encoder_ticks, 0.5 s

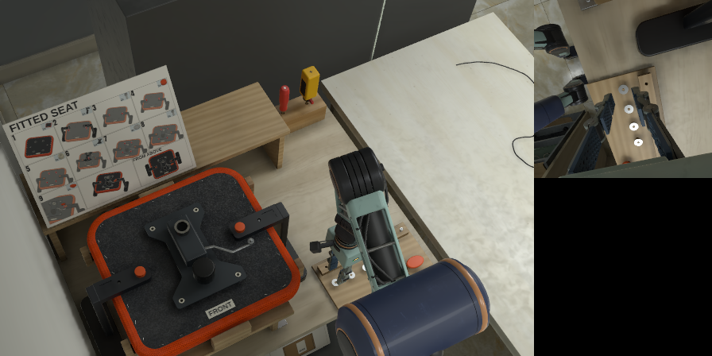R joints -1 42 -18 131 58 16 21, 360 -81 93, -1 3 -100, 100 0 -1, 34. Torso joints 409. Base. Camera -265 526 1865, 46 -27 -84, -47 -88 3
2033,2530,1848,3542,2707,2225,2287,34,409,0,0,2048

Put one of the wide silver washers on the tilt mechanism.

2102,2577,1938,3529,2764,2139,2228,34,409,0,0,2048
